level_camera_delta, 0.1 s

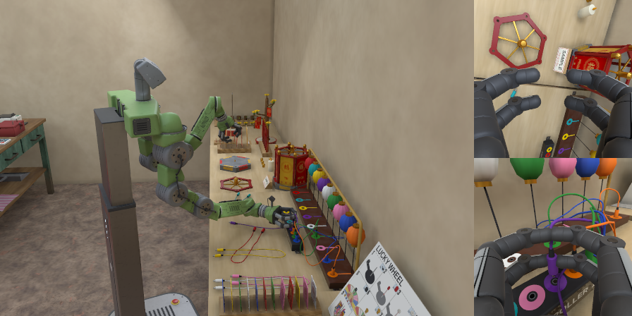R 264 932 1717, 85 -1 -52, -52 3 -85, 0, tips 18 -6 130, 18 4 130, -18 9 128, -18 -12 130. L -24 721 2292, 38 86 35, 84 -48 26, 28, tips 18 22 131, 18 -22 131, -18 -22 131, -18 22 131. Base. Camera 1019, 0 34 94, 100 0 0

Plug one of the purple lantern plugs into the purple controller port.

R499494500500500500500t501522481i500469470m500469474r500533471 L499500500500500500501t500500500i500500500m500500500r500500500 B500500500
